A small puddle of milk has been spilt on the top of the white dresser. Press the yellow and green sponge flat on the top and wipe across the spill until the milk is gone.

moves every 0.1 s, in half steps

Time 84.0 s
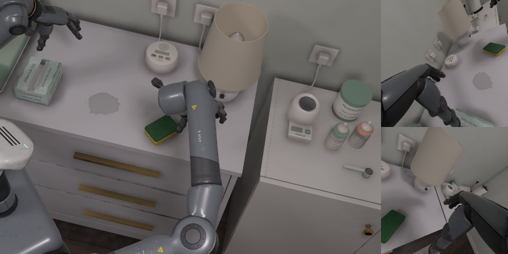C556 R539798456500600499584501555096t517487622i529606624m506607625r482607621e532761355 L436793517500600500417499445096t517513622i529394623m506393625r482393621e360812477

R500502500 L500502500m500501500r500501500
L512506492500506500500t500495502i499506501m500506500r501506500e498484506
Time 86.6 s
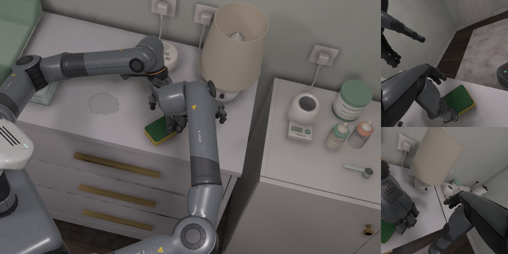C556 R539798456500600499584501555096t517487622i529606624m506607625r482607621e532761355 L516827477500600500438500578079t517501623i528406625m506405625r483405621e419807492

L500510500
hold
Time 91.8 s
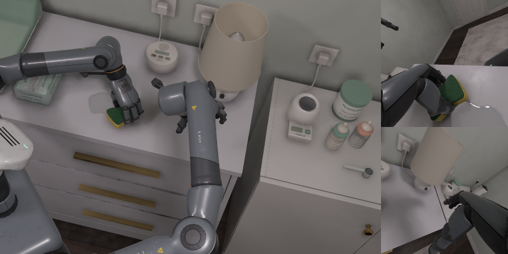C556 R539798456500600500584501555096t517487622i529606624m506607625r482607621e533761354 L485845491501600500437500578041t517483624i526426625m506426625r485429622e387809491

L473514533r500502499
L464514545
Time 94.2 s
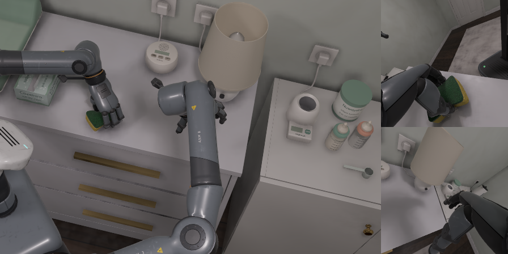C556 R539798456500600499584501555096t517487622i529606624m506607625r482607621e533761354 L470845484500600501437499578042t516486624i526428625m506427625r485425621e371801487

R500502502
hold
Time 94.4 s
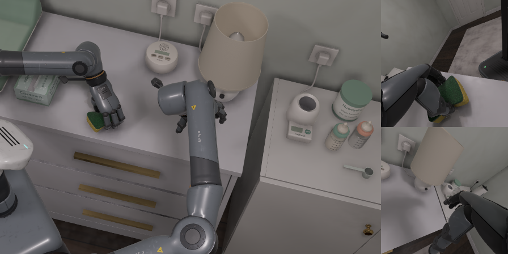C556 R539798456500600499584501555096t517487622i529606624m506607625r482607621e532761355 L470845484500600501437499578042t516486624i526428625m506427625r485425621e372801487

hold
L510486494
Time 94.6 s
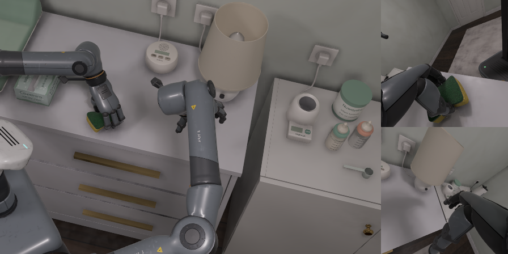C556 R539798456500600499584501555096t517487622i529606624m506607625r482607621e532761355 L471845484500600501437499578042t516486624i526428625m506427625r485425621e372801487

L524462493
L550454492
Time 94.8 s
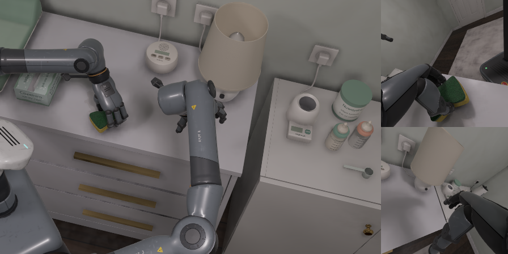C556 R539798456500600499584501555096t517487622i529606624m506607625r482607621e532761355 L474840483500600500437500578042t516485624i526426625m506426625r485425621e374800488

L574458489r500501500
L591474488
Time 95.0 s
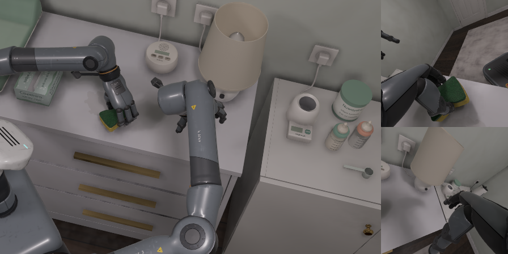C556 R539798456500600499584501555096t517487622i529606624m506607625r482607621e532761355 L483835482500600500437500578042t516485624i526426625m506426625r485424621e382802491

R502504500 L597492486
L599500484
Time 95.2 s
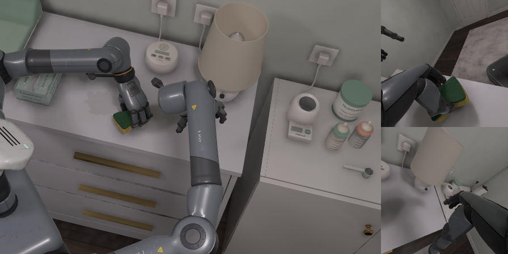C556 R539798456500600499584501555096t517487622i529606624m506607625r482607621e532761355 L494835480499600500437500578042t516484624i526426625m506426625r485424621e393805493

R500502498 L597504486
L593518486
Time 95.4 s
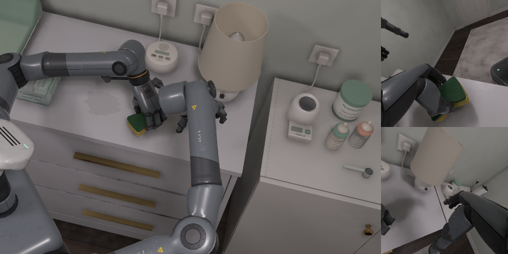C556 R539798456500600499584501555096t517487622i529606624m506607625r482607621e532761355 L505835479499600500437500578041t516484624i526426625m506426625r485424621e404807493

L583532487
L556540492
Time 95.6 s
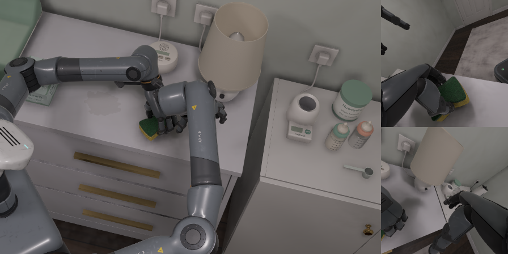C556 R540798456500600499584501555096t517487622i529606624m506607625r482607621e532761355 L513839477499600500437499578041t516484624i526426625m506426625r485424621e413809492

L530540495
L512526498
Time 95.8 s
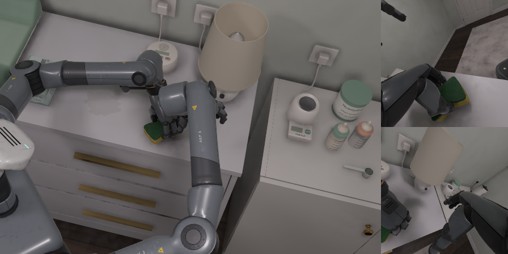C556 R540798456500600499584501555096t517487622i529606624m506607625r482607621e532761355 L516843477499600500437500578041t516484624i526426625m506426625r485424621e416811491

L502510500
hold
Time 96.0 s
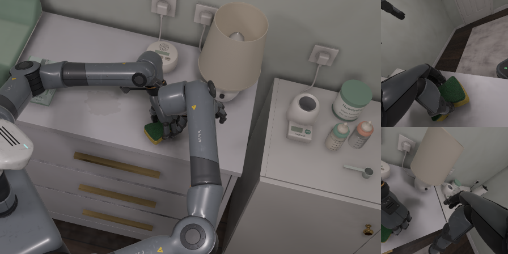C556 R539798456500600499584501555096t517487622i529606624m506607625r482607621e532761355 L516843477500600500437500578041t517484624i526426625m506426625r485424621e416811491

hold
Lr500501500
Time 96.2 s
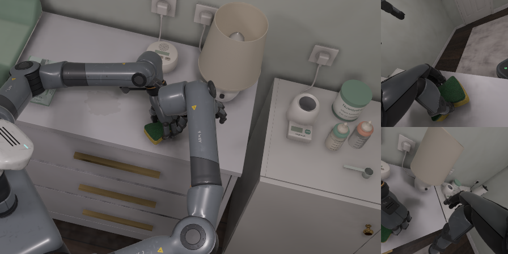C556 R539798456500600499584501555096t517487622i529606624m506607625r482607621e532761355 L516843477500600500437500578041t517484624i526426625m506426625r485424621e416812491

Lt500499501i500496501m500495501r500495500
Lt500512501i502484501m500483501r499484501
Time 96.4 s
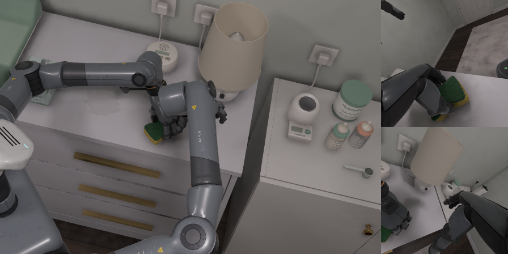C556 R539798456500600499584501555096t517487622i529606624m506607625r482607621e532761355 L516843477500600500437500578047t516487625i526423626m506423626r485421622e416812491

R500502500 Lt500520500i502477500m500476500r498478500
Lt501519498i502479498m500479498r498482499
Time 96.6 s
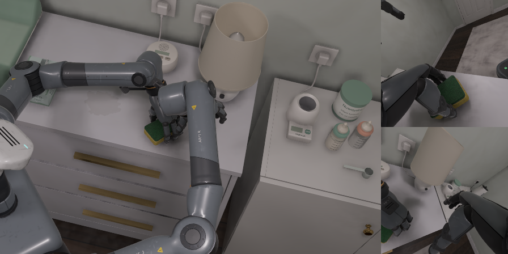C556 R539798456500600499584501555096t517487622i529606624m506607625r482607621e532761355 L516843477500600500437500578075t516499625i528407626m506407626r483406622e416812491

Li501488498m500488498
Lt500505499m500496499
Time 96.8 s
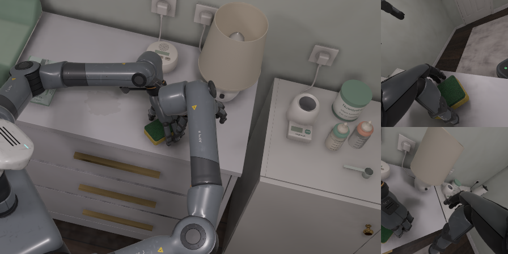C556 R540798456500600499584501555096t517487622i529606624m506607625r482607621e532761355 L516843477500600500437500578090t517506623i528400625m506400624r483401621e416812491

Lt500501500
hold
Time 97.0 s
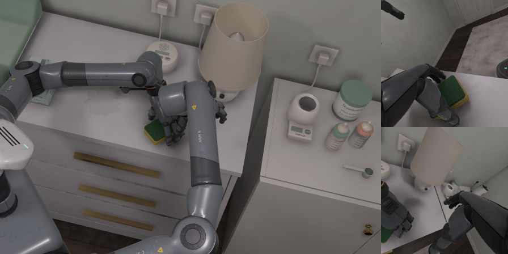C556 R539798456500600499584501555096t517487622i529606624m506607625r482607621e532761355 L516843477500600500437500578091t517507624i528400624m506400624r483400621e416812491

Li500501500
L500498500
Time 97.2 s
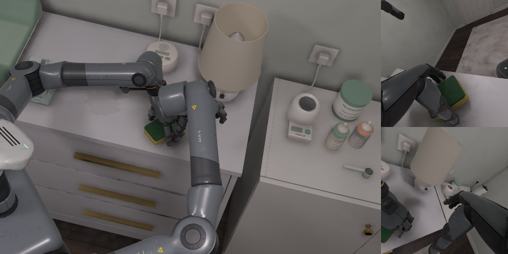C556 R539798456500600499584501555096t517487622i529606624m506607625r482607621e532761355 L516843477500600500437500578090t517507624i528400624m506400624r483400621e416812491

L500482500
L498460502
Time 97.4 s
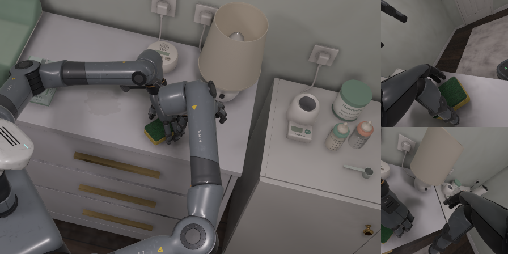C556 R539798456500600499584501555096t517487622i529606624m506607625r482607621e532761355 L516840477500600500437500578090t517507624i528401624m506400624r483400621e416811491

L496436504
L492418508
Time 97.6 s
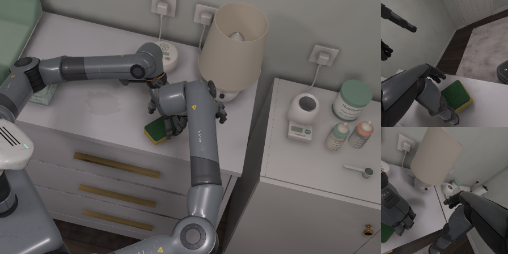C556 R539798456500600499584501555096t517487622i529606624m506607625r482607621e532761355 L515832478500600500437500578090t517507624i528401624m506400624r483400621e417808492

L475420523
L458432540
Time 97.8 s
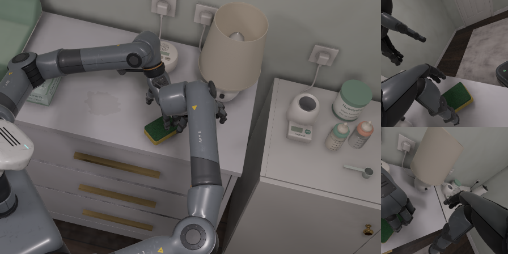C556 R540798456500600500584501555096t517487622i529606624m506607625r482607621e532761355 L512823481500600500437500578090t517507624i528401624m506400624r483400621e416805493

L444452556e459462514
L435470565
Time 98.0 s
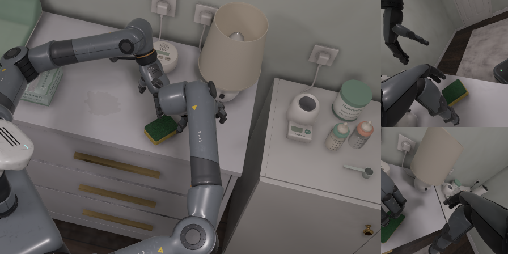C556 R539798456500600500584501555096t517487622i529606624m506607625r482607621e532761355 L505818488500600500437500577090t517507624i528401624m506400624r483400621e411801495

L431478567
L435480565
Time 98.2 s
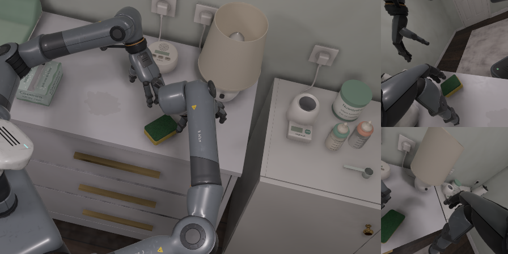C556 R539798456500600499584501555096t517487622i529606624m506607625r482607621e532761355 L497816495500600500437500578090t517507624i528401624m506400624r483400621e405799496

L446484554
L460490540
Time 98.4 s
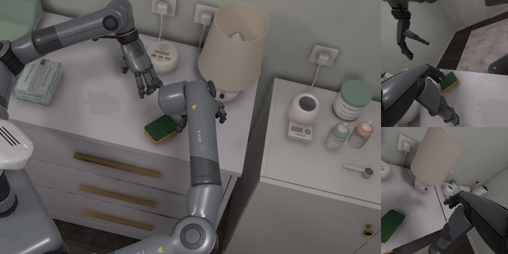C556 R539798456500600499584501555096t517487622i529606624m506607625r482607621e532761355 L492814501501600500437500578090t517507624i528401624m506400624r483400621e401797496

L479496521
L494500506
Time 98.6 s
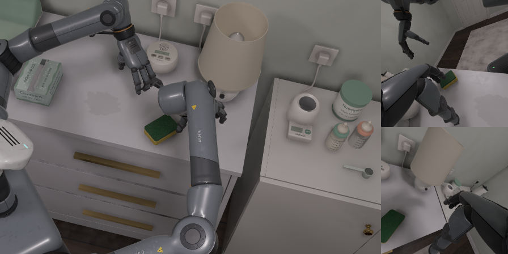C556 R539798456500600499584501555096t517487622i529606624m506607625r482607621e532761355 L490813503500600500437500578090t517507624i528401624m506400624r483400621e399797496

hold
hold
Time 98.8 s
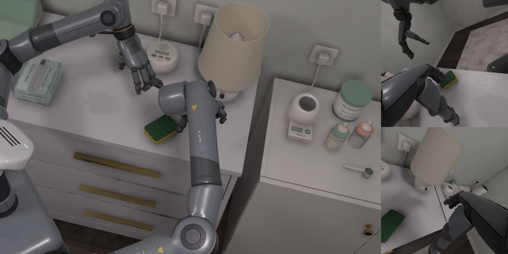C556 R539798456500600499584501555096t517487622i529606624m506607625r482607621e532761355 L490813502500600500437500578090t517507624i528401624m506400624r483400621e399797496

hold
hold
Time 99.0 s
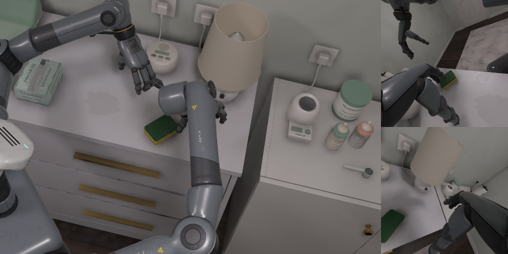C556 R539798456500600499584501555096t517487622i529606624m506607625r482607621e532761355 L490813502500600500437500578090t517507624i528401624m506400624r483400621e400797496

hold
hold
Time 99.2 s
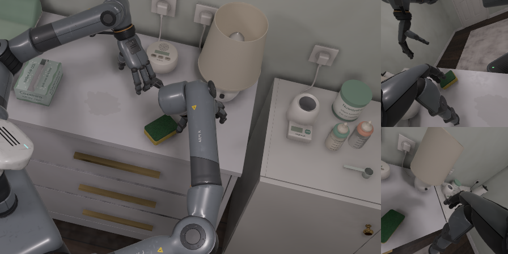C556 R539798456500600499584501555096t517487622i529606624m506607625r482607621e532761355 L490813502500600500437500578090t517507624i528401624m506400624r483400621e400797496

hold
hold
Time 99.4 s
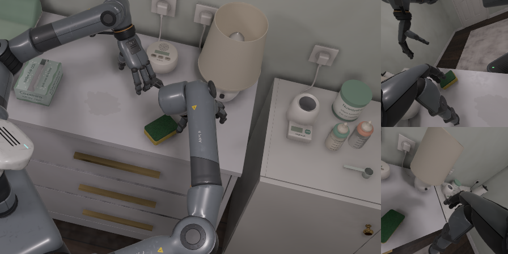C556 R539798456500600499584501555096t517487622i529606624m506607625r482607621e532761355 L490813502500600500437500578090t517507624i528401624m506400624r483400621e400797496

hold
hold
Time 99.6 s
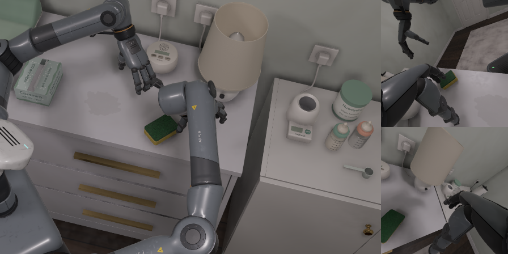C556 R539798456500600499584501555096t517487622i529606624m506607625r482607621e532761355 L490813502500600500437500578090t517507624i528401624m506400624r483400621e400797496

hold
hold
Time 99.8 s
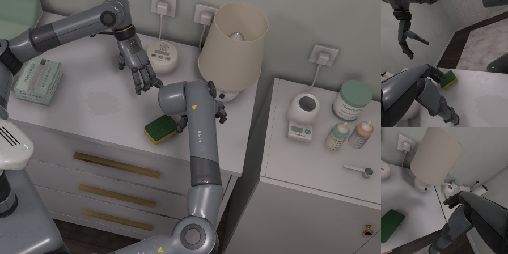C556 R539798456500600499584501555096t517487622i529606624m506607625r482607621e532761355 L490813502500600500437500578090t517507624i528401624m506400624r483400621e400797496

hold
hold
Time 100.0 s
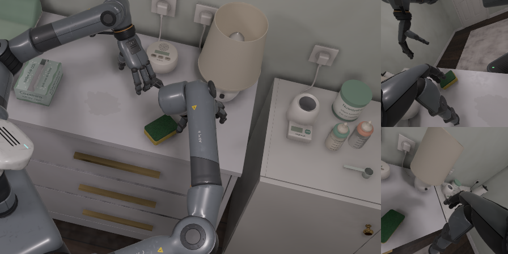C556 R539798456500600499584501555096t517487622i529606624m506607625r482607621e532761355 L490813502500600500437500578090t517507624i528401624m506400624r483400621e400797496

hold
hold
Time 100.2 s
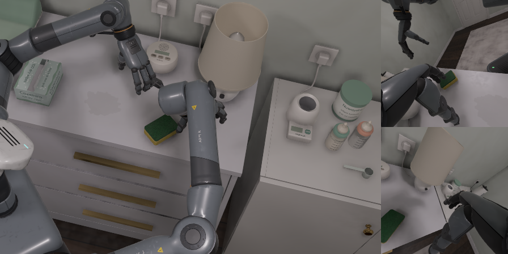C556 R539798456500600499584501555096t517487622i529606624m506607625r482607621e532761355 L490813502500600500437500578090t517507624i528401624m506400624r483400621e400797496

done
